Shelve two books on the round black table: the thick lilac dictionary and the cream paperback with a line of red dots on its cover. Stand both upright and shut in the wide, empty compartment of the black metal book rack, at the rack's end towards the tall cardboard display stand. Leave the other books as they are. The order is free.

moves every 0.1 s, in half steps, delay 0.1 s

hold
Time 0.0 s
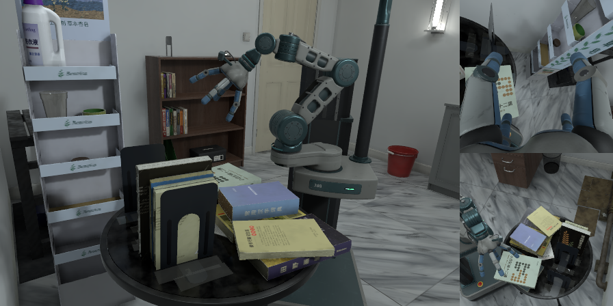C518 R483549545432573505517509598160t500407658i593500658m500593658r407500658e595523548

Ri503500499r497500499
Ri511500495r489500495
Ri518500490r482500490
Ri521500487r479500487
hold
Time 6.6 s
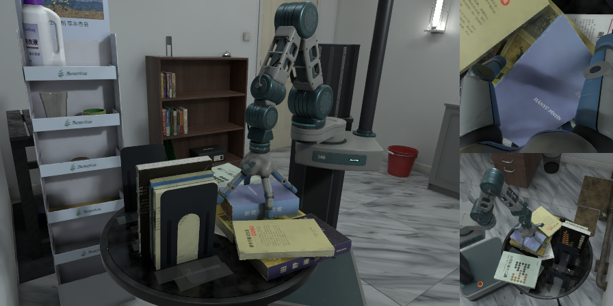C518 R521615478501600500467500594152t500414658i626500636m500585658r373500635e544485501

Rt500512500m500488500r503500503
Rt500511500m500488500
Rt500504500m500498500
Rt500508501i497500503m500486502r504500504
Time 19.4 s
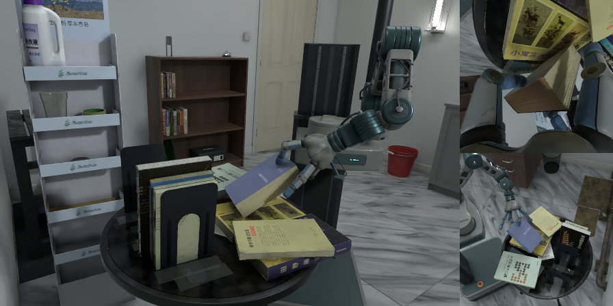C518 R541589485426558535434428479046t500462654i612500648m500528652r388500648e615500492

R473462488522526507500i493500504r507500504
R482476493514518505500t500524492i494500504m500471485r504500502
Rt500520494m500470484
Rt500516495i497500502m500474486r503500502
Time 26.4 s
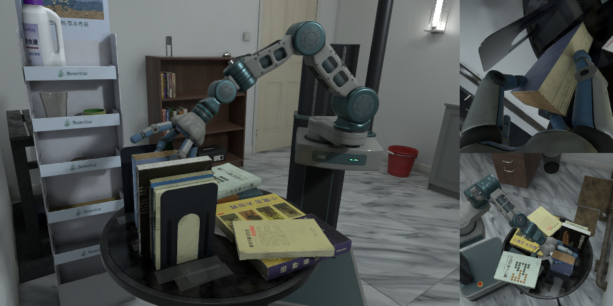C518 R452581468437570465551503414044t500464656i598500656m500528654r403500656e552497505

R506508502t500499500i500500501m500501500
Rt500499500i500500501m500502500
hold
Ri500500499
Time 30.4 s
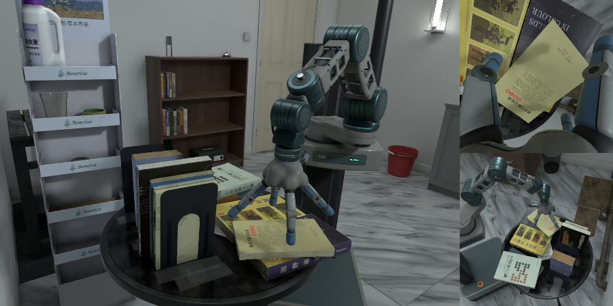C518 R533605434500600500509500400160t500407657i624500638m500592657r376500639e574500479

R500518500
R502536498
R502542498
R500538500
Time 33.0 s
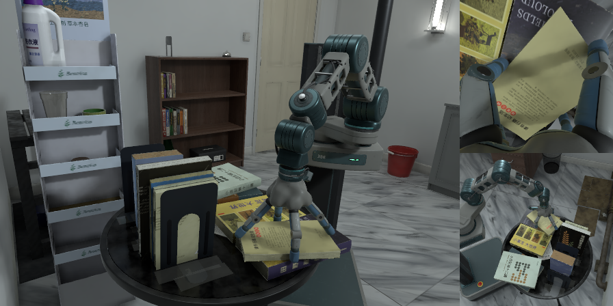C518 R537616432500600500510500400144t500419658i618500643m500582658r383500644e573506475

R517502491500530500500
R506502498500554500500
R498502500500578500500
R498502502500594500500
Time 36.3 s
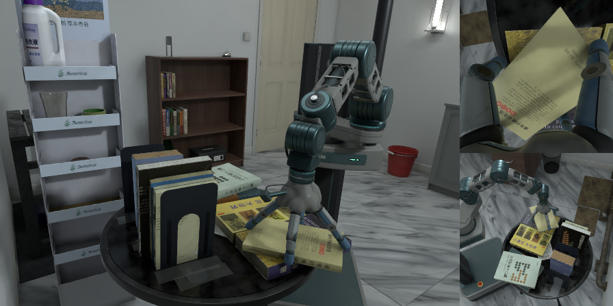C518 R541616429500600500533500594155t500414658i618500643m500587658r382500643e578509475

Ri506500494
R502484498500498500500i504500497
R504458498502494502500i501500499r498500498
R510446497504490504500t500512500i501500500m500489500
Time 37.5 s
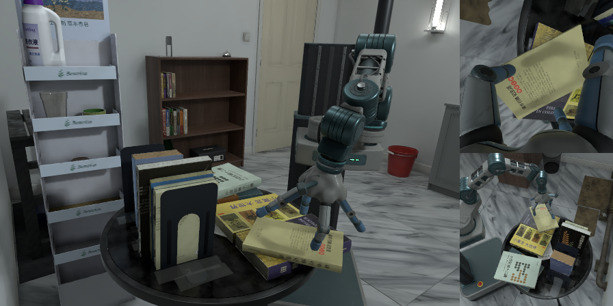C518 R549605427485598512498487599109t500438658i625500638m500566658r376500638e591505471

R527498490513468513500t500512500m500489500
R527496490515466513500t500512500m500488500
R527498490515466513500t500512500m500488500
R528498492515468511500t500512500m500488500
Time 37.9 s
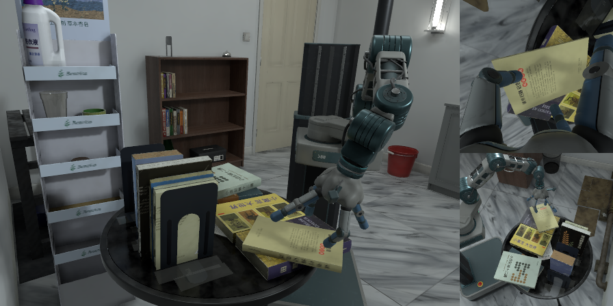C518 R555605425473595517476477594081t500453658i625500638m500553658r376500638e599506468

R528498492513468511500t500512500m500487500
R526496492513468513500t500511500m500487500
R528496492513468513500t500505500m500487500
R530496492515468513500t500503499i499500501m500496499
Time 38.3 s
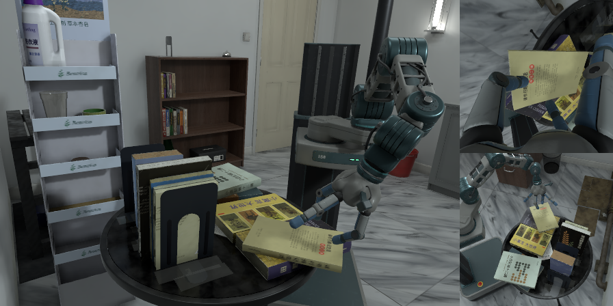C518 R560604423461590518457465583051t500468658i625500638m500538658r376500638e606507465

R528498492515468511500t500506498i497500503m500492497r502500502
R526498492513466511500t500502500i499500500m500497499r501500500
R526498494513466513500t500503499i499500501m500493498r502500501
R528498492513468513500t500504498i495500504m500491497r505500504
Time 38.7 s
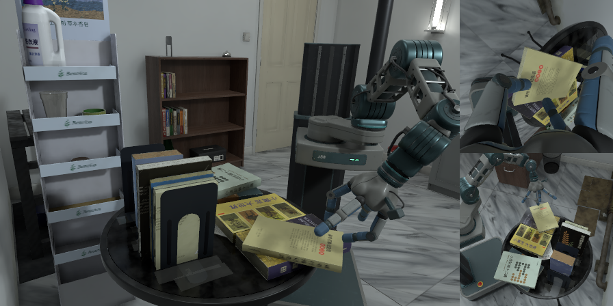C518 R566603421450585516442453567036t500474656i623500639m500529656r377500639e614508464

R528498492515468511500t500499500i501500499m500501500r499500499
R528496492515468511500t500496502m500504502
R528496492513466513500
R528498494513466513500
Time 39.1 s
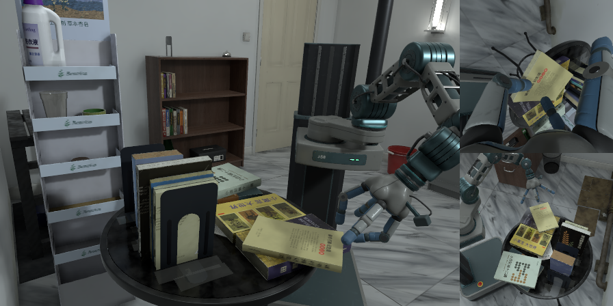C518 R571602420439579511433442546034t500473657i622500640m500526656r378500639e621510464

R526500494513468511500r499500499
R522508495513468511500
R518518497513468511500
R512532497513468511500
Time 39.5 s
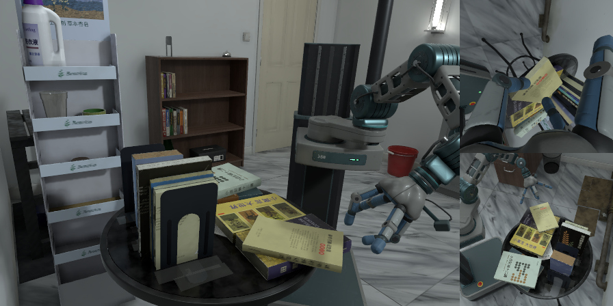C518 R576602418431573502430433523038t500471658i624500638m500529657r376500638e627510465

R504546500513468511500
R500556502515466513500
R498562504513466513500
R498550504511474509500
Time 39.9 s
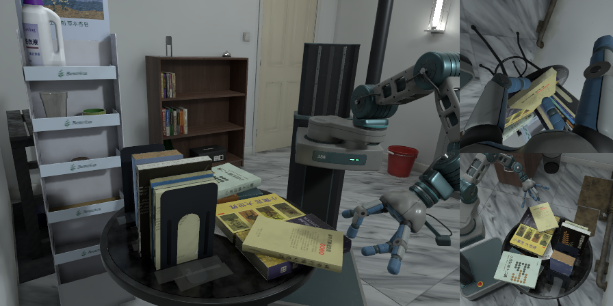C518 R577611418426567492433426499038t500471658i624500638m500529657r376500638e631516463

R498524502
R500506500500496500500
R500500500
hold
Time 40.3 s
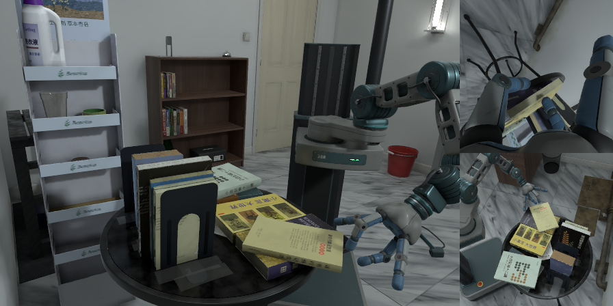C518 R577618418424564486437423488038t500471658i624500638m500529657r376500638e633520462

R496500500
R480500507
R463500516
R451498521
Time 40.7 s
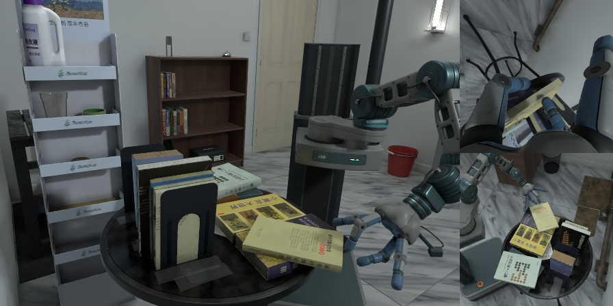C518 R576618418424564486437423488038t500471658i624500638m500529657r376500638e632519462

R451500521e470488504
R453500519500500498500
R457494519498500498500t500501500m500499500
R469468514490500499500
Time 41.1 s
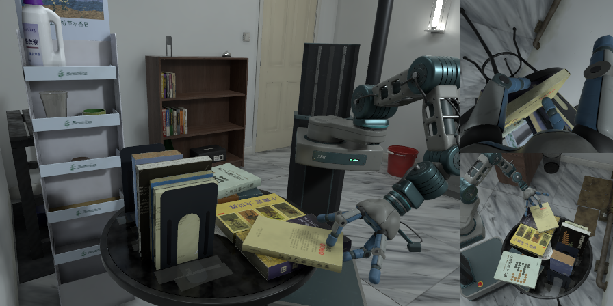C518 R566618423425564486437423488038t500471658i624500638m500529657r376500638e625517462

R483440511482500499500m500501500
R491424511478498497500t500505498i499500501m500496498r501500501
R489424513476498498500t500509496i495500504m500489496r506500505
R483426515474500498500t500517492i494500506m500477489r507500506
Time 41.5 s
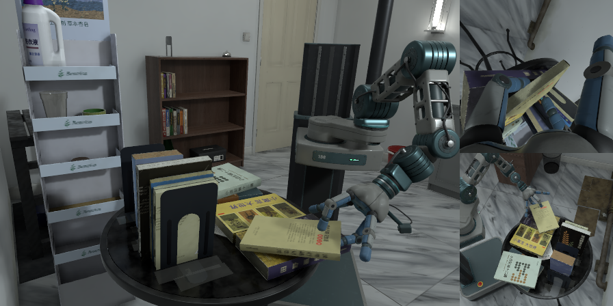C518 R561607425426563478436423496038t500471658i624500638m500528657r376500638e622507468

R479428515474500498500t500517492i493500506m500477488r507500506
R473430516472500498500t500518490i493500505m500476485r507500505
R469432518472498498500t500518489i493500505m500476483r507500505
R463434520472498498500t500518490i493500505m500474482r507500505
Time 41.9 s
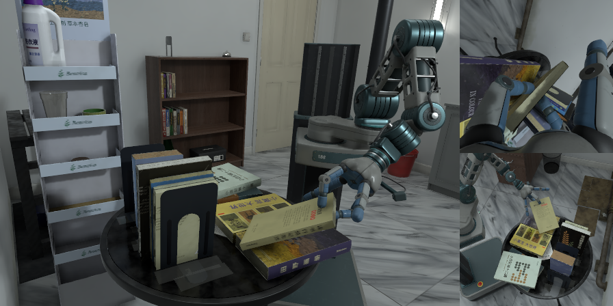C518 R557592428427559465434426511013t500482653i616500645m500514651r384500645e618494480

R461442521472500498500i493500505r507500505
R473464514482500499500t500515492i493500505m500472480r507500505
Rt500514493i494500504m500470478r507500504
Ri497500502m500468477r506500503
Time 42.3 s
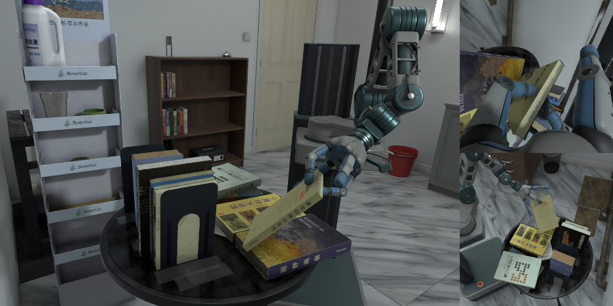C518 R550581431429553454433430523012t500486651i608500651m500516653r392500651e614487490

Ri500500499r504500502
Ri501500499m500468476r505500502
Ri499500500r505500502
R500498500500500502500t500514493i495500502
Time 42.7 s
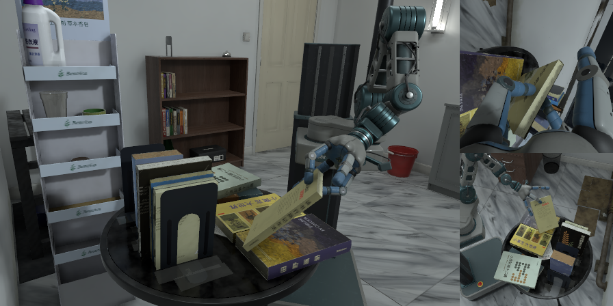C518 R550581431429553454433430523011t500485652i605500652m500516654r399500654e614487490

hold
Ri495500503m500468475
hold
hold
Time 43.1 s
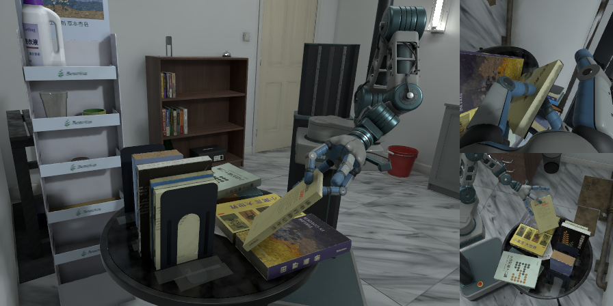C518 R550581431429553454433430523011t500485652i600500654m500516654r402500655e614487490

R475488510495500486500e479480540
R451474517490502473500e461464575
R435464522486502467500e459464583
R439464518486500465500t500514493i501500499m500468474e469474572
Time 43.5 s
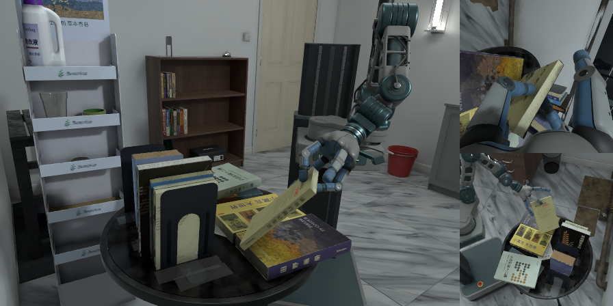C518 R545579433433558453427437526011t500485652i599500656m500515654r402500655e610483497

R443462518486500467500e476482556
R443458520486504469500
R448454526486510475500t500516492i498500501m500467474
R450450535487514481500
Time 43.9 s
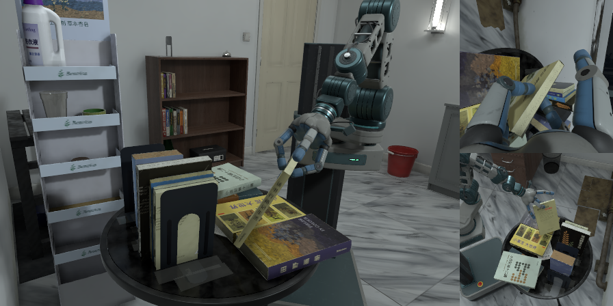C518 R533572437448568448415459533012t500484653i599500655m500515653r402500655e604479509

R449450549489520485500
R444454562491524489500
R441464570491526491500
R439472578491526493500
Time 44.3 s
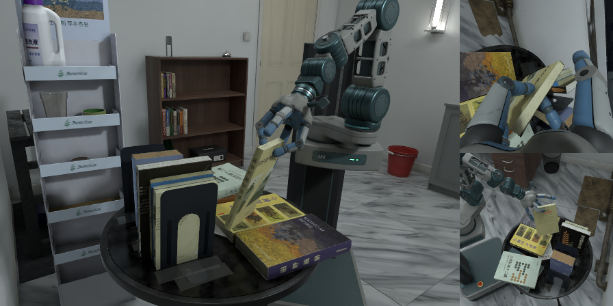C518 R523562446449570450416473547011t500484653i597500656m500514653r402500655e606478514

R435482582491526493500
R435488584491524493500
R433492585491524491500
R434494587493526490500
